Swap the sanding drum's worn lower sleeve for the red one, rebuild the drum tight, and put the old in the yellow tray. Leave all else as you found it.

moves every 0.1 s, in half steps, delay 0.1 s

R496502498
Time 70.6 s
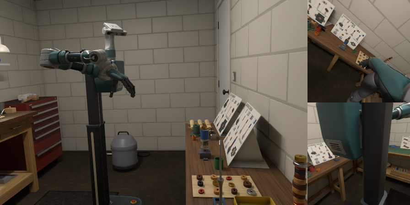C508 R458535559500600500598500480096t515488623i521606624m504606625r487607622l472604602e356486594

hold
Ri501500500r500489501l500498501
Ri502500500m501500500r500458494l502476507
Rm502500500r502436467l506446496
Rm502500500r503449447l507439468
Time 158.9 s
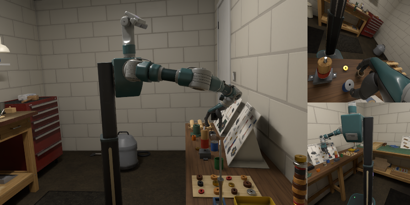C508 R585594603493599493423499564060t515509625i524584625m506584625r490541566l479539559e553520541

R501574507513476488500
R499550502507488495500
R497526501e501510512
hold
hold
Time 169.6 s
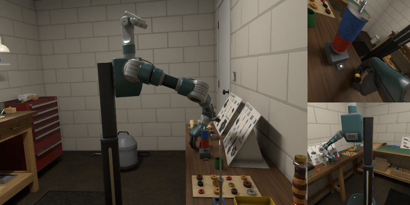C508 R562624608500600500411500455022t515528624i524565626m506566625r490540563l479539556e554535560

R499402497500494500500r500500497l500500498e512442475
R498394495500490500500t501513497m500494498l500500498e511440474
R500394491500488500500t501514496i499493498r500501497l500500498e505444471
R500396487500488500500t502516495i499492498m499493497l500501498e503448472
R501398480500488500500r500501498e501442471
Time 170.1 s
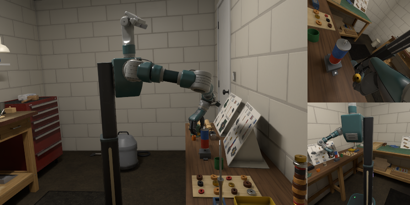C508 R563600607501600501414501449022t515528624i524565625m507566625r490540559l479540553e557522552

R504400470500488500500r500501498
R506404461500488500500t501515496i498491498l500501499
R507414445499488502500
R508434430499490502500r499502499
R512460419500490500500
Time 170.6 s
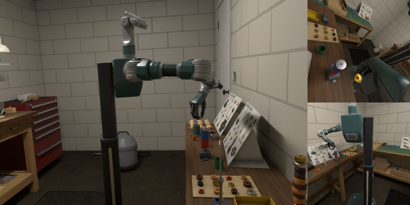C508 R564574597501600501420502440021t516529624i524565625m505566624r490542556l478542551e555508542

R512490421498492499500
R509516442
R504530470497498501500
R500530491500498500500
R498520499
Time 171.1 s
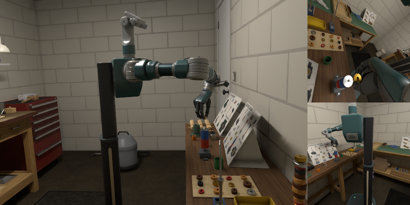C508 R567573580500600501424501435021t516529624i523565626m505566624r490543556l478542551e549507530

R497508501
R497500501498500499500
hold
hold
hold
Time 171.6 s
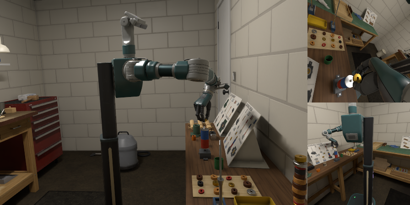C508 R567575580501600501424501435021t516529624i523565626m505566624r490543556l478542551e549508530

R496514503495500497500t500515495
R496530503490500497500e515478523
R496532503e513478522
R498520504
R495516502
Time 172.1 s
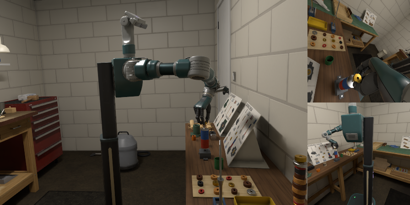C508 R567580580502600496424499435021t515529624i523564626m505566624r490543556l478542551e551506533

R496510500
R497506501
hold
hold
hold
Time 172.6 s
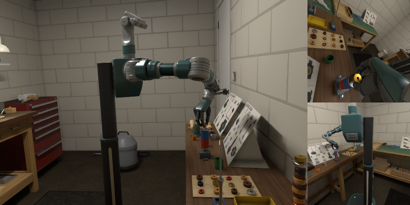C508 R567583580502600497424499435021t515529624i523564626m505566624r490543556l478542551e551507533

R497502501
R497506501
R497508501
R496506503498504499500
R496504503498528499500
R497502501500556500500
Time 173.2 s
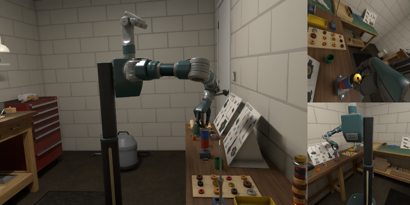C508 R567585580502600496424499435022t515528624i523564625m505566624r490543556l478542551e551508534

R497500501502588501500e482508469
R497502501500612500500
R497502501500622500500
R496502500500624500500e446510428
R496500500503624499500
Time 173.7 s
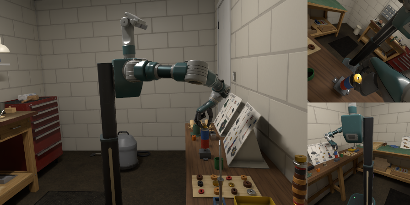C508 R567585580499600495400499509021t514529624i523564625m505566624r490543556l478542551e545511525

R497500501503624499500e426496420
R497500501503624499500
R497498501500624500500
R496498503502616501500
R496498503503608499500
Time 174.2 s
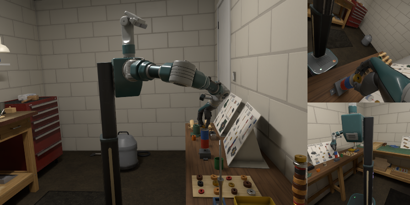C508 R567585580495600499464500593021t513529624i523564625m505566624r490543556l478542551e526510505

R495496502501594498500t504515496i499492497m501493498
R495496502501578498500
R496496504501566498500
R493496505501562498500
R493496505502560501500
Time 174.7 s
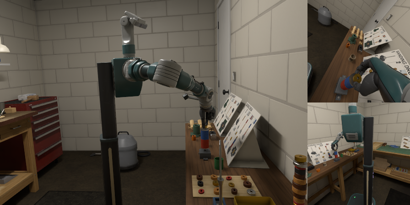C508 R567585579496600502542500591021t514529624i524564625m506567625r490543556l478542551e511509497

R490496506502560501500
R490496506500560500500
R490496506500562500500
R490498506499568502500t506514497m499491497
R492498507499578502500e538506517
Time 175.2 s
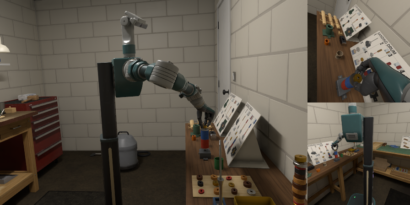C508 R567586579498600504584500554021t513530623i524564625m507568625r490543556l478542551e509510495

R493498505497588501500
R495498506497600501500i498490497m500489496
R495500506497614501500
R496500504497622501500e605542586
R498500504497624501500
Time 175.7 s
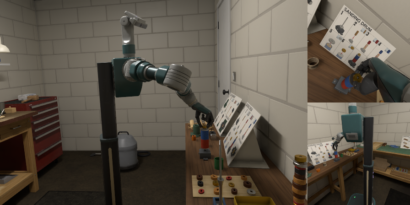C508 R567585580502600505596500473021t515530624i524566625m506567625r490543556l478542551e526516505

R498500504497624501500i498489497m500491497e577540588
R496500503498620504500t501511497i499491498m500494498e563518580
R496500503498590504500t500504499i499497499m500498499e546490556
R496500503497554501500t499500500i500501500m500501500e528484534
R497498501497526501500t500499500i500502500m500501500
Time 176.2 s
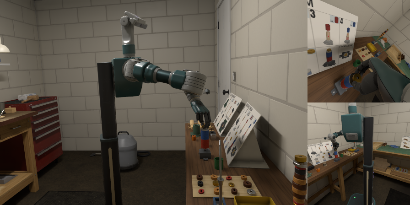C508 R567585580504600501528500404022t517529624i524565625m506566624r490543556l478542551e544522526

R497500501499506502500t500499500i500502500m500502500
R497500501500480500500t500498500i500502500m500502500
R495498502500452500500t500494500i500505500m500505500r500499501l500500501e488482479
R496496503500420500500t499491500i500506500m500506501r500498504l500498504
R496498503500394500500t499494500m501504501r500499503l500499503e456464436
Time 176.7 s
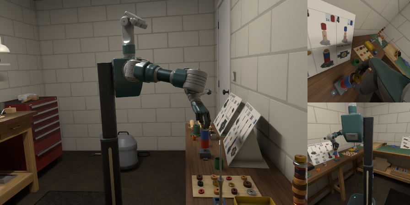C508 R567585580504600501532499405029t516526625i524569625m506570625r490543556l478542551e545519526

R495498502501380498500r500499506l501498505
R495496502501378498500l501500503
R494496504501378498500r500500502l500500503e395470405
R496496504501378498500r500500502l500500502
R498494504502390496500r500500502
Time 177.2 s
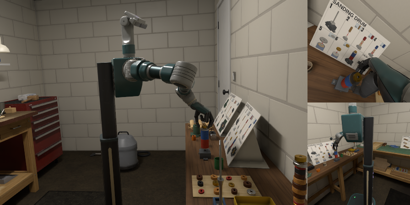C508 R567585580500600503597501478039t515520625i524574625m507574626r490541563l478540557e527511506

R499494502503406495500
R499496502502416496500r500500502l501500501
R499498502501426498500
R502498501502434496500r500499501
R502498501502438496500r500499501l500499501
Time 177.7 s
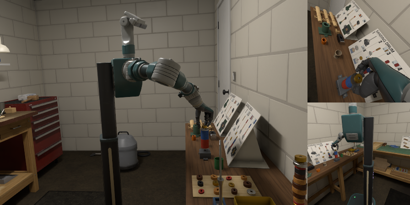C508 R566585580498600501581501558039t515520625i524574625m507574626r490541565l479540559e511508496

R502498501501440498500
R502498501499440497500
R500500500499438497500
R500500500499438497500
R499500502498432499500
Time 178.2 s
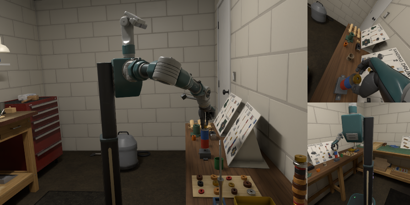C508 R567585580498600501538500592039t515520625i524574625m507574626r490540566l478539560e513507497

R497500501498414499500
R496500503498396499500e559524538
R498500504500386500500
R496502503500380500500
R497500501501378498500e582506572
